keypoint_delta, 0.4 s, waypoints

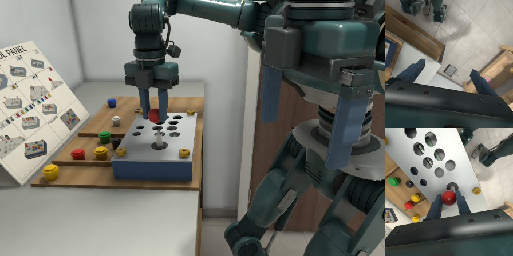R -90 259 634, 1 100 0, 93 -1 -36, 32. L 119 145 303, 0 100 0, 32 0 -95, 110. Base. Camera 401, -1 42 91, 100 1 0

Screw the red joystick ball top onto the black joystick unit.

R507499490530500485471500511 L500500500
